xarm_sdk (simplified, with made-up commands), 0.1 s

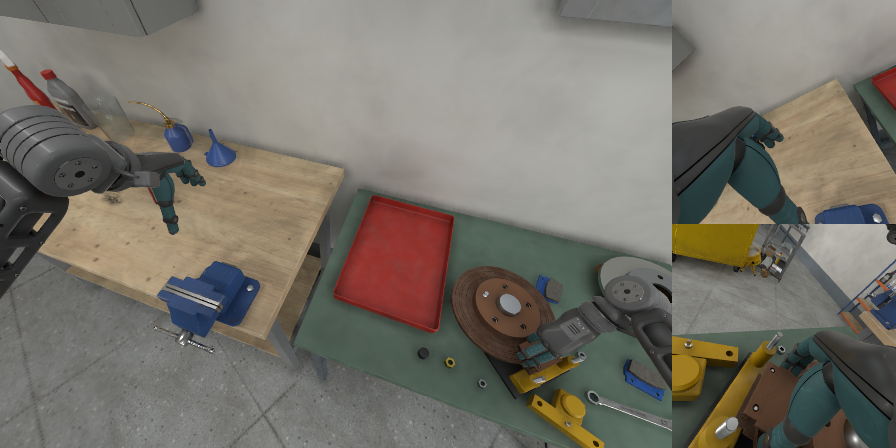R 423 -468 79, 0 -1 -100, -41 91 0, 80, tips 15 0 124, 24 95 126, 6 94 125, -10 40 66. L 557 308 397, 0 0 -100, -100 0 0, 96, tips 15 12 123, 21 -106 124, 4 -106 125, -13 -107 122. Base. Camera 234 5 778, 61 4 -79, 7 -100 0
right.set_servo_cartesian([422.8, -467.9, 79.2, -179.8, -0.3, -155.6])
right.set_gripper_position(707)
right.move_thumb(15.3, -0.4, 124.2)
right.move_index(23.9, 94.8, 125.6)
right.move_middle(6.3, 94.2, 125.4)
right.move_ring(-9.9, 40.2, 66.0)
left.set_servo_cartesian([557.1, 307.8, 397.0, 180.0, 0.0, -90.0])
left.set_gripper_position(850)
left.move_thumb(15.0, 12.0, 123.1)
left.move_index(21.1, -105.6, 124.2)
left.move_middle(4.0, -106.2, 125.3)
left.move_ring(-12.6, -106.9, 121.5)
base.move(0.0, 0.0, 0.0)

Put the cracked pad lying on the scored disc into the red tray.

right.set_servo_cartesian([422.8, -467.8, 79.2, -179.8, -0.3, -155.6])
right.set_gripper_position(562)
right.move_thumb(15.0, 6.4, 125.1)
right.move_index(23.9, 92.3, 125.5)
right.move_middle(6.4, 91.1, 125.4)
right.move_ring(-9.9, 40.2, 66.1)
base.move(0.0, 0.1, 0.0)
